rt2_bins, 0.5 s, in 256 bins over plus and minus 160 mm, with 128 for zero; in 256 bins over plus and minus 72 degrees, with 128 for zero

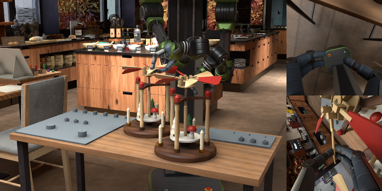R 733 -224 306, 21 -76 -62, -9 62 -78, 0, tips 0 -8 145, 12 7 146, -12 6 146. L 382 40 109, 14 -9 -99, -29 -96 5, 40, tips 0 29 129, 12 -28 131, -12 -28 130. Base. Camera 2404 -277 539, -98 0 -21, 0 100 -1

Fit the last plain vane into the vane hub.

0 128 128 127 128 128 128 255 128 128 128 128 128 128 128 128 128 128 128 128 128 128 128 174 128 128 128 128 128 128 128 128 128 128 128 128
